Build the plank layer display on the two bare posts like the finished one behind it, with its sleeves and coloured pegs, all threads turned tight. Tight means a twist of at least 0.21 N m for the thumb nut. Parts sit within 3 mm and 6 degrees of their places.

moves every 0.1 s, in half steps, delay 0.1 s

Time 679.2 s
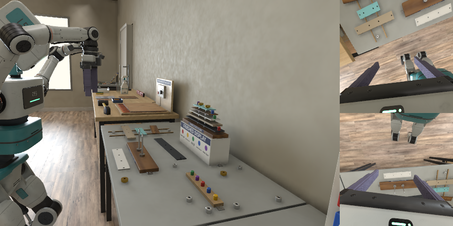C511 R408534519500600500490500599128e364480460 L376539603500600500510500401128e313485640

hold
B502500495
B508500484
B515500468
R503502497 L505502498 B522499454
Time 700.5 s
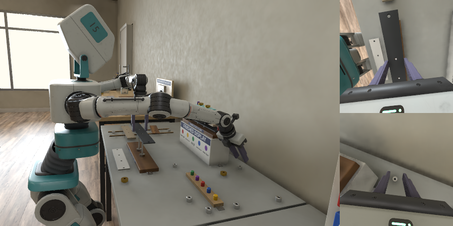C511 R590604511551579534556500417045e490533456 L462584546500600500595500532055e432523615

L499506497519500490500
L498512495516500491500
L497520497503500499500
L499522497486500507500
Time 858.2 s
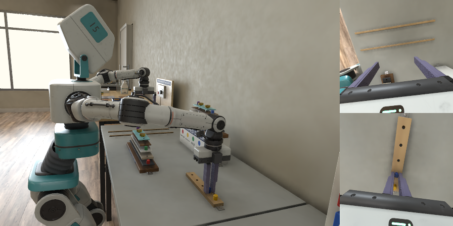C511 R540613449500600500595500532015e473533418 L458576628500600500595500532128e387520650

R496438505e494476498
R483424517
R465424533
R448442548
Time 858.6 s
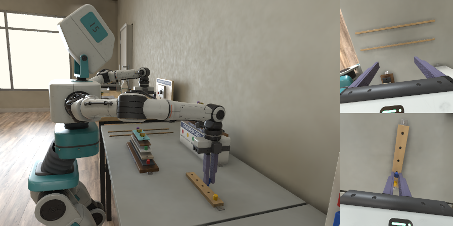C511 R538602450501600500595499532015e471529417 L458576628500600500595500532128e387520650

R437462561
R430474567
R429476569
R429478569
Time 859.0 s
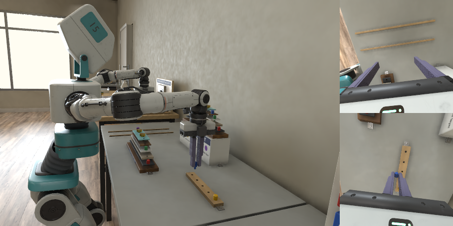C511 R525592463501600500595499532015e468527414 L458576628500600500595500532128e387520650

R429480569e503484508
R429480571e506476513
R429478571
R429478569
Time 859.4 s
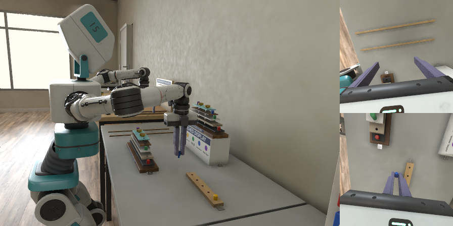C511 R509587478501600499595499532015e468524416 L458576628500600500595500532128e387520650

R428478568
R429478569
R429478569e516460541
R429478569e516456547
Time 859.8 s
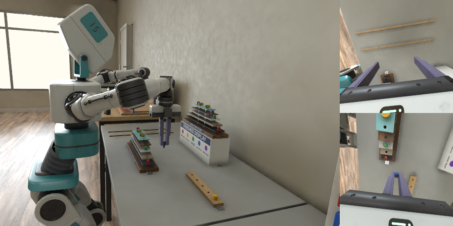C511 R494582494501600499595499532015e472518422 L458576628500600500595500532128e387520650

R430478567e516458552
R436480563e513462553
R444488555e510468549
R464506537
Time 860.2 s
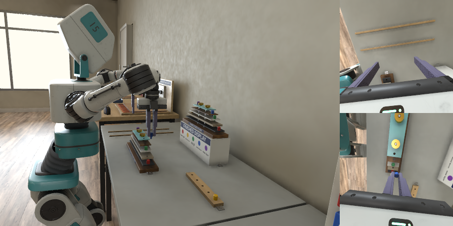C511 R478578508501600499595500532015e475508434 L458576628500600500595500532128e387520650

R482522519
R493520508
hold
hold
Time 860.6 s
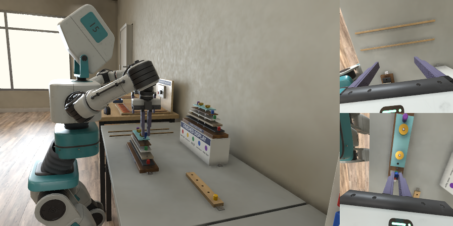C511 R473580514500600500595500532015e477506439 L458576627500600500595500532128e387520650

hold
hold
R501516509
R500532515
R500532511
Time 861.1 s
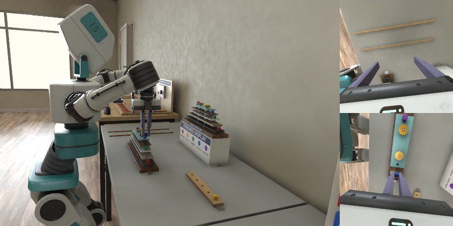C511 R473582514500600500595500532015e477507440 L458576627500600500595500532128e387520650

R499526504
R500522500
R500518500
R500510500
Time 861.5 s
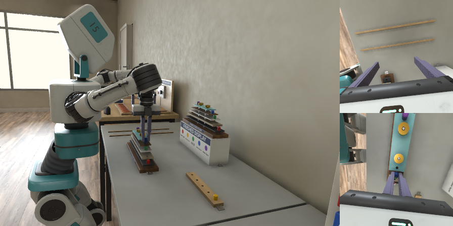C511 R473588516500600500595500532015e479509442 L458576628500600500595500532128e387520650

hold
hold
R500506500
R500512500500500500519
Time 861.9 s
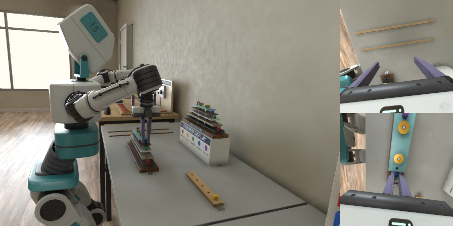C511 R473589516500600500595500532015e480509442 L458576628500600500595500532128e387520650

hold
hold
R500500500
R503496499
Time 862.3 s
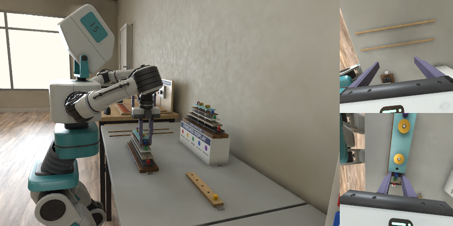C511 R473591516500600500595500532034e480510442 L458576628500600500595500532128e387520650

R503472497
R507450492e484480485
R524460473
R543482452500500500505
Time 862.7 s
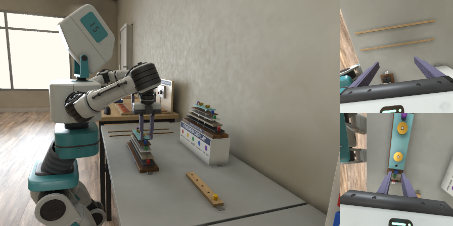C511 R474584514500600500595500532034e478508441 L458576628500600500595500532128e387520650

R560504436
R569514424
R571518420e475538443
R572518423e474530451
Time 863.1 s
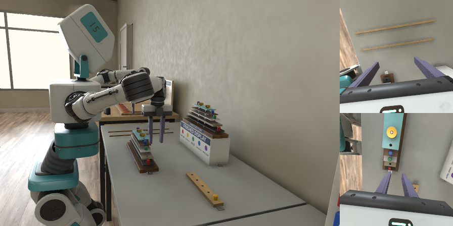C511 R488585499500600501595500532039e474515427 L458576628500600500595500532128e387520650

R572516423
R572516421
R572518421
R572518423
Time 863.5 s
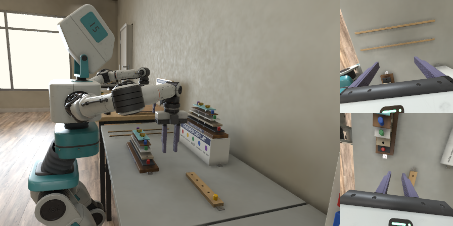C511 R504589482500600501595500532039e468523416 L458576628500600500595500532128e387520650

R572518423
R572516421
R572516421e497504497
R572516423
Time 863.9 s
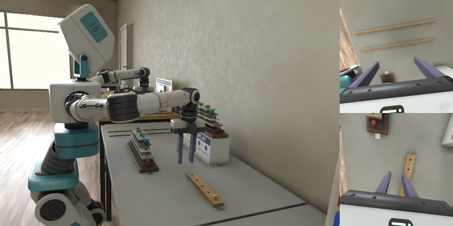C511 R519593464499600501595500532039e466528412 L458576628500600500595500532128e387520650

R573516426
R573518426
R569516429
R563516435
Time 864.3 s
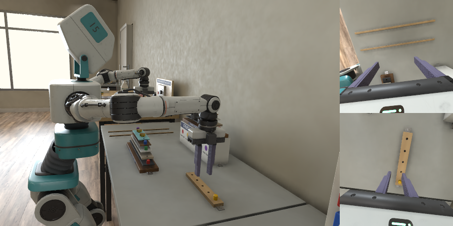C511 R535597447499600501595501532039e467529414 L458576628500600500595500532128e387520650

R546524456
R526530478
R511518494
R504504500
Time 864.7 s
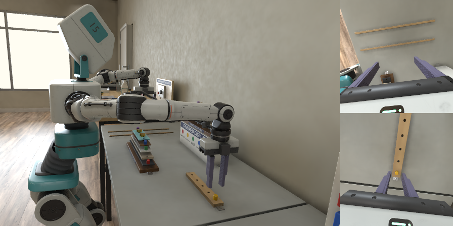C511 R543602438499600501595500532039e471530417 L458576628500600500595500532128e387520650

R502500501498500499500
hold
R499504502
R499522502
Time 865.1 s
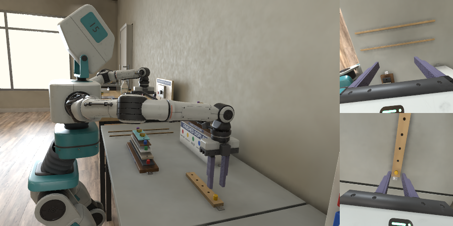C511 R543602438500600500595500532039e472530418 L458576628500600500595500532128e387520650

R500542500
R500548500
R500540500e505502504
R499526502e503498503
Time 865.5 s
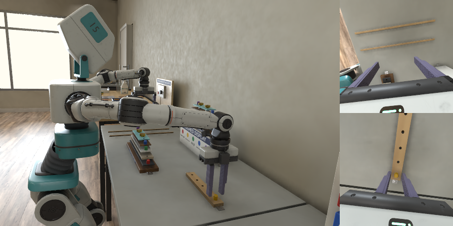C511 R543611438500600500595500532039e472532418 L458576628500600500595500532128e387520650

R501512503e500504500
R500506500e502502501
hold
hold
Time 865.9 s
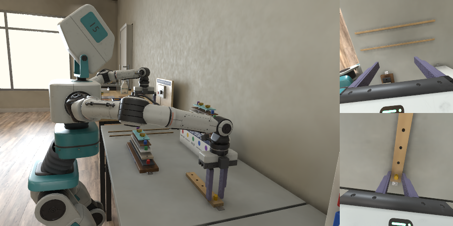C511 R543614439500600500595500532039e472532418 L458576628500600500595500532128e387520650

R500500500500500500461
hold
hold
hold
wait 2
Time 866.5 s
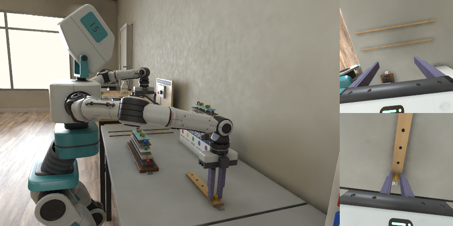C511 R543613439500600500595500532016e473532418 L458576628500600500595500532128e387520650

hold
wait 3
R499470504
R494442510
R478440532
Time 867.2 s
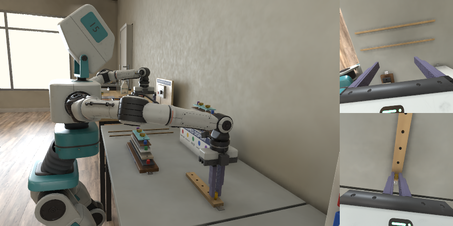C511 R543611439500600500595500532015e472532418 L458576628500600500595500532128e387520650

R462456558
R451468575
R445474584
R444476585
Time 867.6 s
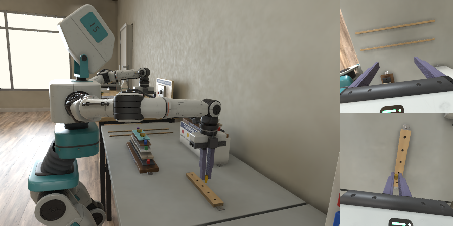C511 R534600453501600499595500532015e469529415 L458576628500600500595500532128e387520650

R444478587e503482508
R443478589
R444478587
R444478587
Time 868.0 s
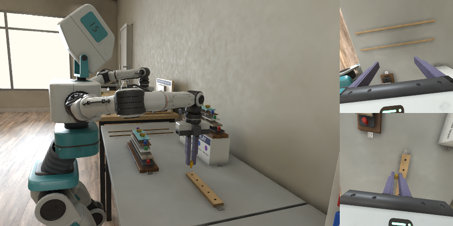C511 R522595472501600499595500532015e470526417 L458576628500600500595500532128e387520650

R444476587
R444478587e518470535
R444478587e520466542
R444476587e519464549
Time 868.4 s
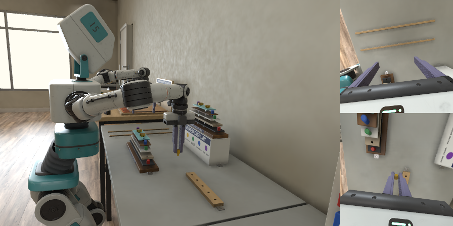C511 R509590491500600499595500532015e474520424 L458576628500600500595500532128e387520650

R444478587
R444478587
R444478585
R444478585
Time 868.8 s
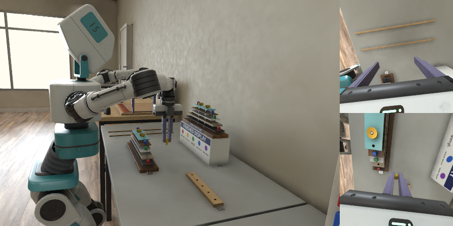C511 R496584511500600499595500532015e479513437 L458576628500600500595500532128e387520650

R442478587e509464575
R442476587
R444476587
R444480587
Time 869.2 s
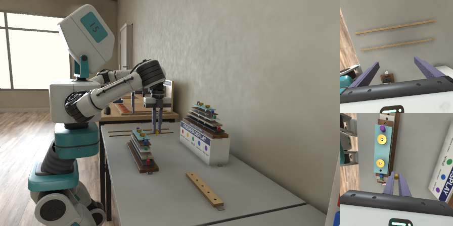C511 R484579530500600499595500532015e481505454 L458576628500600500595500532128e387520650

R442480585
R441480584e484474582
R441480584
R438480585
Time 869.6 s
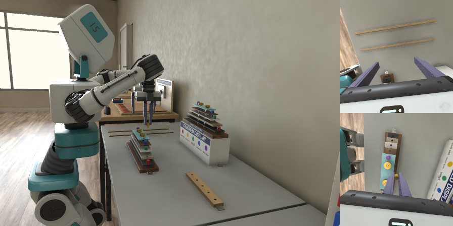C511 R471575549500600499595500532015e480500473 L458576628500600500595500532128e387520650

R439486583
R440502580
R445522573
R461554554e483516558
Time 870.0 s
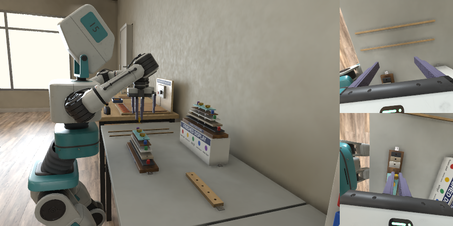C511 R457574567500600499595500532015e474498493 L458576628500600500595500532128e387520650

R477578532
R490576513
R499558504
R500532500
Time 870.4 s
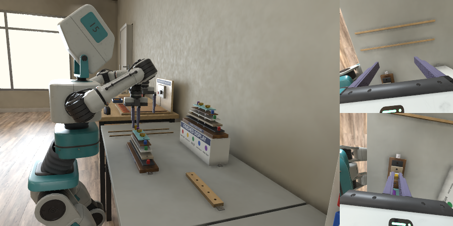C511 R452589574500600499595500532015e472503504 L458576628500600500595500532128e387520650

hold
R501500498
hold
hold
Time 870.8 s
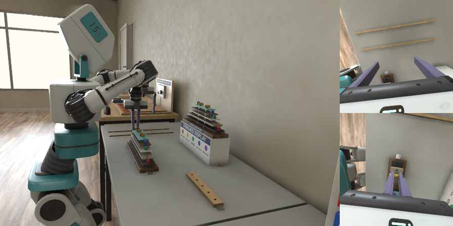C511 R452591574500600500595500532015e473505504 L458576628500600500595500532128e387520650

hold
R499516508
R499532514
R498534510
R499526504
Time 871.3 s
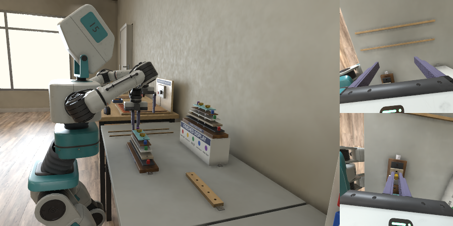C511 R452595575500600499595500532015e473507506 L458576628500600500595500532128e387520650

R498522499
R500518500
R500510500
hold
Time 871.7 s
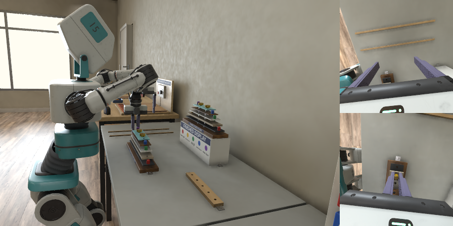C511 R452600576500600500595500532015e473509508 L458576628500600500595500532128e387520650

hold
hold
R501506498
R501512498500500500519
hold
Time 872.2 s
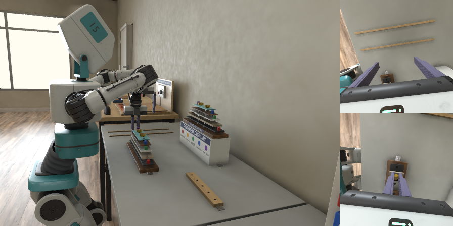C511 R452601576500600500595500532015e473509508 L458576628500600500595500532128e387520650

hold
hold
R499496502
R500470500
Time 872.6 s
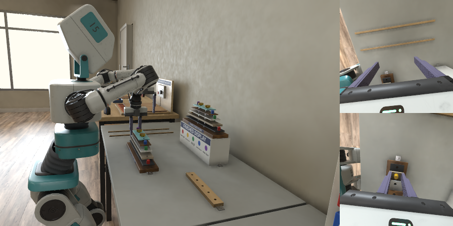C511 R452602575500600500595500532034e474510508 L458576628500600500595500532128e387520650

R502440494
R509418482
R515412467e499454454
R522424444
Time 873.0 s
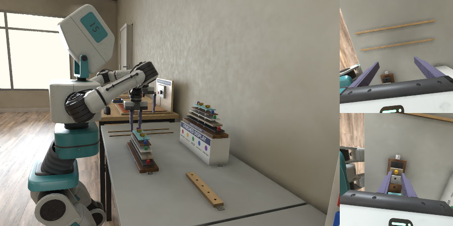C511 R453590574500600500595500532034e473505503 L458576628500600500595500532128e387520650

R530444424498500499540
R537468412498500499540
R539486408499500502540
R539496403499500502540
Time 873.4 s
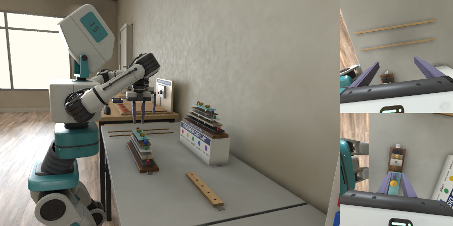C511 R459577558500600500595499532034e476498486 L458576628500600500595500532128e387520650

R540500404498500499540e510504400
R540500404498500499540e503506402
R540500404497500501540e501514401
R540500404498500499533
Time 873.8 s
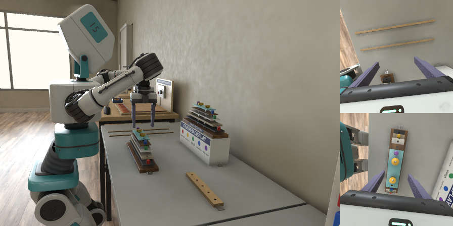C511 R468577537500600501595500532095e479499463 L458576628500600500595500532128e387520650

R539500403498500499500
R539500403
R540500404
R542500405e469534415
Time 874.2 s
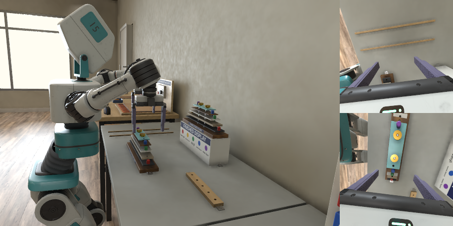C511 R477577515500600501595500532128e477506440 L458576628500600500595500532128e387520650

R540500404
R540498404
R540500404
R540500406
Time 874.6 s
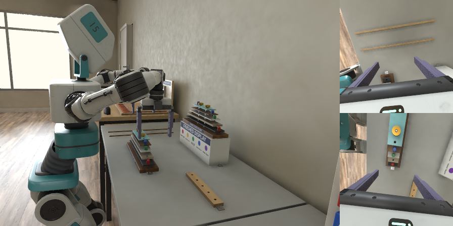C511 R486576494500600501595500532128e469516420 L458576628500600500595500532128e387520650

R538498410
R532498426
R524500445
R516498472
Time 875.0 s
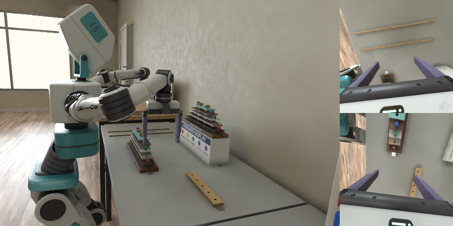C511 R493577475500600501595500532128e461526409 L458576627500600500595500532128e387520650

R506498491
hold
hold
hold
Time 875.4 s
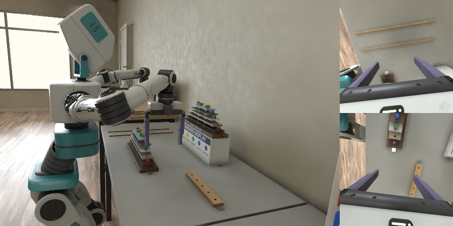C511 R495576471500600500595500532128e460528407 L458576628500600500595500532128e387520650

hold
R499470508e503478508
R496440516
R492420520
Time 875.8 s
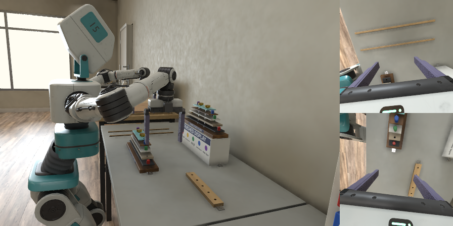C511 R495572472500600500595500532128e460526408 L458576627500600500595500532128e387520650

R493414523
R494426519
R494446515
R497472507
